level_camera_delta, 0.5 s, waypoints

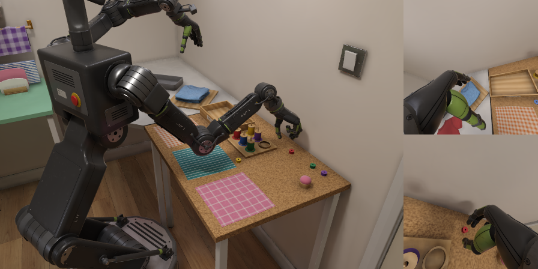R 328 657 1058, 0 100 -4, 100 0 7, 33, tips 15 23 124, 24 70 125, 6 71 125, -10 40 66, -22 39 59. L -49 365 1304, 0 100 0, -62 0 -79, 96, tips 15 12 123, 21 -106 124, 4 -106 125, -13 -107 122, -28 -104 102. Base. Camera 731, -1 52 85, 100 1 0

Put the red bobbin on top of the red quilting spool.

R529516487504501499501t500501500i500500500m500500500r500500500l501500500 L500500500500500500500 B500500500
